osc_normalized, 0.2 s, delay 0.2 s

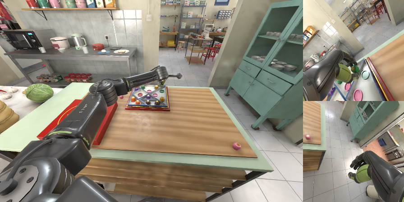R 290 -447 228, 0 0 -100, 97 -25 -1, 15, tips 15 32 125, 21 62 125, 4 62 125, -12 62 122, -27 64 109. L 732 279 96, 29 15 -94, -87 -37 -33, 24, tips 15 -27 125, 24 -65 126, 6 -66 125, -10 -41 63, -21 -39 57. Base. Head 27 39. Camera 98 37 475, 70 36 -62, 46 -89 0

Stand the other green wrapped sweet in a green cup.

[-0.002, 0.002, 0.002, 0.000, 0.000, 0.000, 0.69, 0.000, 0.000, 0.000, 0.000, 0.000, 0.000, 0.000, 0.000, 0.000, 0.000, 0.000, 0.000, 0.000, 0.000, 0.000, 0.000, 0.000, 0.000, 0.000, 0.000, 0.000, 0.56, 0.000, 0.000, 0.000, 0.000, 0.000, 0.000, 0.000, -0.002, 0.007, 0.000, 0.000, 0.000, -0.003, 0.001, 0.009, 0.000, 0.000, 0.000, 0.000, 0.000]
